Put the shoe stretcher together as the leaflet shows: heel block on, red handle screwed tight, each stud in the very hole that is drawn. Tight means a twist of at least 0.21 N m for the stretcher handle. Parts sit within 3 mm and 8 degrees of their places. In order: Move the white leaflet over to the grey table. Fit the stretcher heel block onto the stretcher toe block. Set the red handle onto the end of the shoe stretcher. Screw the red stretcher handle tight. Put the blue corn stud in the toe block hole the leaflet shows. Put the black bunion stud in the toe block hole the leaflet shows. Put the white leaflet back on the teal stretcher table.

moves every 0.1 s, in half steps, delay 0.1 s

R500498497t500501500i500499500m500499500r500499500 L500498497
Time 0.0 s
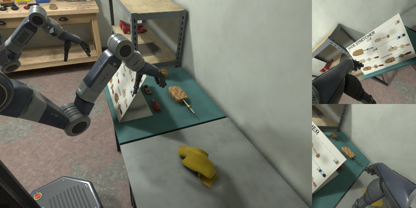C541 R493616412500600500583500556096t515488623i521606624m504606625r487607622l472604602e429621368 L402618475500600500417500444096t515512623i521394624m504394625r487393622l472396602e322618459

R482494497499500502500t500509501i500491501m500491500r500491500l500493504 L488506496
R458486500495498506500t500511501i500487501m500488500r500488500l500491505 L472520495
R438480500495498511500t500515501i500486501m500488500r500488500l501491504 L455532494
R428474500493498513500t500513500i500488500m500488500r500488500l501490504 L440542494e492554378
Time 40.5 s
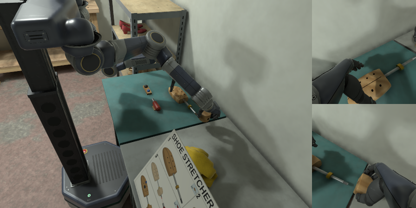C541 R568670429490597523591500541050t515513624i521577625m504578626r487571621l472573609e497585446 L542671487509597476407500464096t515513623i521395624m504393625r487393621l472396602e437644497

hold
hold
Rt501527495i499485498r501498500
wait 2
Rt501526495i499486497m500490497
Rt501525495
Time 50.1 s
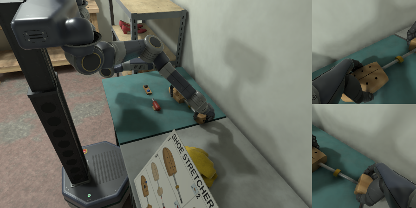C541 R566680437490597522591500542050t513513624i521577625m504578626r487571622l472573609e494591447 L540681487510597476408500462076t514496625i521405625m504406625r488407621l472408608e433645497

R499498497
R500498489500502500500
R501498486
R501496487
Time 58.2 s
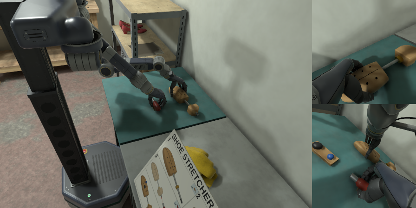C541 R505683462499600500590500543031t515524625i521569626m504572626r487566621l472567609e424588470 L540681487510597476408500462076t515497624i521405625m504406625r488407621l472408608e433645497

Rt500502499i500497499m500499499
Rt501511497i500491498m500496499r500499500
Rt501519494i500486496m500493498r500498499
Rt502524492i499483495m500493498r501496499
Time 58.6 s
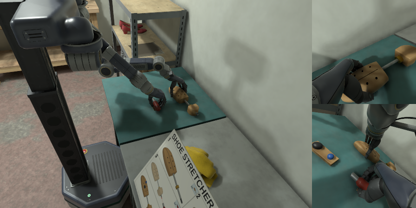C541 R505683462499600500590500543029t515526624i521569626m504571625r487565622l473565609e424588470 L540681487510597476408500462076t515497624i521405625m504406625r488407621l472408608e433645497

R496498499i499484496r501497499
R500476496
R502446490r500497499l500501500
R514426482501500496500t501520493m500497499
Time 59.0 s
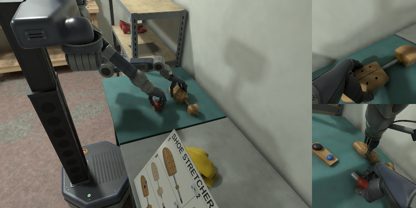C541 R505677462499600500590500543025t516529623i521569626m504568624r488566622l473565609e424584471 L540681487510597476408500462076t515497624i521405625m504406625r488407621l472408608e433645497

R531426471502498494500e527464508
R554448461504498491500e546502508
R575478452508498486500e561548505
R583494449508496484500e570572498
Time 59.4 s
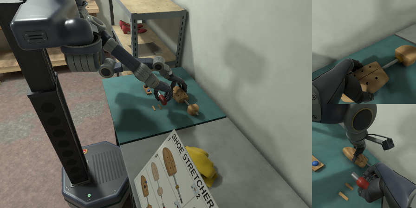C541 R520666453508600504589491545025t516529623i521569626m504568624r487565622l473566609e432585472 L540681487510597476408500462076t515497624i521405625m504406625r488407621l472408608e433646497

R583496449507496481500e571574489
R581496448507496481500e576568483
R581498448509496482500e582560477
R581498448509498482500e583552470
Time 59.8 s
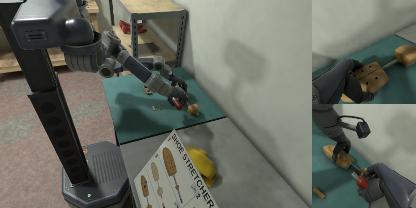C541 R537666443520598510586478547025t516529623i521569626m504568624r487565622l473566609e450600469 L540681487510597476408500462076t515497624i521405625m504406625r488407621l472408608e433646497

R583498449507498481500e581548463
R583498449507496481500e579544458
R581498448507498481500e579536452
R574508454507498483500e571532451
